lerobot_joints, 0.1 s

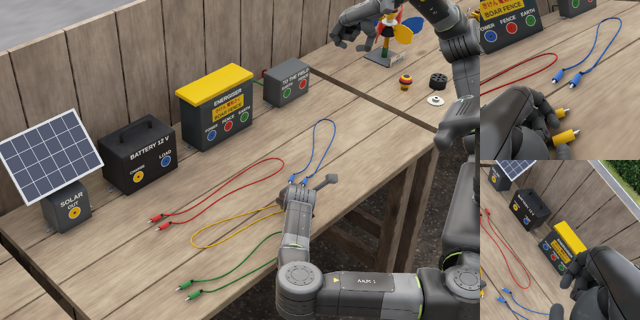R joints 160 36 -90 75 -77 106 -140, 457 -213 450, 0 0 -100, 100 0 0, 10, tips 18 29 107, 18 65 108, 6 43 74, -10 40 66, -22 39 59. L joints 101 24 -95 99 80 -38 47, 505 -95 7, -22 -37 -90, -77 63 -7, 10, tips 18 -29 106, 18 -65 108, 6 -43 74, -10 -40 66, -22 -39 60. Torso joints 156. Base. Camera 138 1182 1236, 31 -71 -63, -91 -40 0
{"right_j1.pos": 159.5, "right_j2.pos": 36.1, "right_j3.pos": -90.1, "right_j4.pos": 74.6, "right_j5.pos": -76.7, "right_j6.pos": 106.0, "right_j7.pos": -139.6, "right_grip.pos": 11, "right_thumb_x.pos": 17.5, "right_thumb_y.pos": 28.9, "right_thumb_z.pos": 106.5, "right_index_x.pos": 17.7, "right_index_y.pos": 64.9, "right_index_z.pos": 107.6, "right_middle_x.pos": 5.8, "right_middle_y.pos": 43.3, "right_middle_z.pos": 74.0, "right_ring_x.pos": -10.1, "right_ring_y.pos": 40.2, "right_ring_z.pos": 66.2, "right_little_x.pos": -21.6, "right_little_y.pos": 38.9, "right_little_z.pos": 59.2, "left_j1.pos": 101.1, "left_j2.pos": 24.1, "left_j3.pos": -94.8, "left_j4.pos": 98.6, "left_j5.pos": 79.7, "left_j6.pos": -38.4, "left_j7.pos": 47.4, "left_grip.pos": 11, "left_thumb_x.pos": 17.8, "left_thumb_y.pos": -29.0, "left_thumb_z.pos": 106.4, "left_index_x.pos": 17.8, "left_index_y.pos": -65.2, "left_index_z.pos": 107.8, "left_middle_x.pos": 6.3, "left_middle_y.pos": -43.4, "left_middle_z.pos": 74.1, "left_ring_x.pos": -10.0, "left_ring_y.pos": -40.0, "left_ring_z.pos": 66.2, "left_little_x.pos": -21.5, "left_little_y.pos": -39.1, "left_little_z.pos": 59.8, "t1.pos": 155.6, "forward.pos": 0.0, "left.pos": 0.0, "turn_left.pos": 0.0}

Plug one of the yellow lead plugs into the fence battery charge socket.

{"right_j1.pos": 159.5, "right_j2.pos": 36.1, "right_j3.pos": -90.1, "right_j4.pos": 74.5, "right_j5.pos": -76.7, "right_j6.pos": 105.9, "right_j7.pos": -139.7, "right_grip.pos": 11, "right_thumb_x.pos": 17.5, "right_thumb_y.pos": 28.8, "right_thumb_z.pos": 106.6, "right_index_x.pos": 17.5, "right_index_y.pos": 65.8, "right_index_z.pos": 107.9, "right_middle_x.pos": 5.7, "right_middle_y.pos": 43.4, "right_middle_z.pos": 74.0, "right_ring_x.pos": -10.1, "right_ring_y.pos": 40.4, "right_ring_z.pos": 66.3, "right_little_x.pos": -21.4, "right_little_y.pos": 38.9, "right_little_z.pos": 59.0, "left_j1.pos": 99.4, "left_j2.pos": 23.9, "left_j3.pos": -95.4, "left_j4.pos": 98.2, "left_j5.pos": 77.4, "left_j6.pos": -37.1, "left_j7.pos": 47.9, "left_grip.pos": 10, "left_thumb_x.pos": 17.8, "left_thumb_y.pos": -28.9, "left_thumb_z.pos": 106.5, "left_index_x.pos": 17.6, "left_index_y.pos": -64.6, "left_index_z.pos": 108.3, "left_middle_x.pos": 6.0, "left_middle_y.pos": -43.3, "left_middle_z.pos": 73.9, "left_ring_x.pos": -10.1, "left_ring_y.pos": -39.8, "left_ring_z.pos": 66.5, "left_little_x.pos": -21.1, "left_little_y.pos": -39.7, "left_little_z.pos": 59.4, "t1.pos": 155.6, "forward.pos": 0.0, "left.pos": 0.0, "turn_left.pos": 0.0}
